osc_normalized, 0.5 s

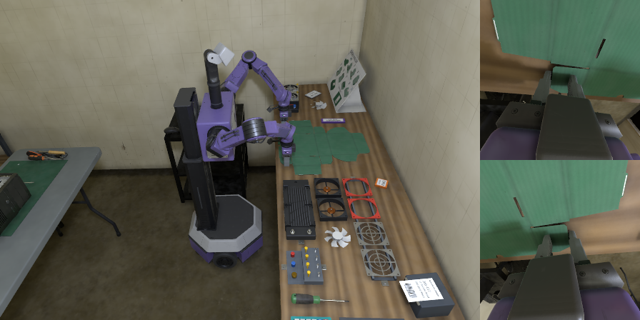R 406 -129 817, 0 8 -100, -2 -100 -8, 36. L 413 204 817, 0 -9 -100, -2 -100 9, 36. Base. Camera 300 -1548 1964, -8 78 -62, 100 4 -8

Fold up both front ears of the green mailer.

[0.004, 0.212, 0.307, 0.434, -0.005, -0.002, 0.23, -0.001, -0.208, 0.310, -0.426, 0.003, 0.001, 0.23, 0.000, 0.000, 0.000]
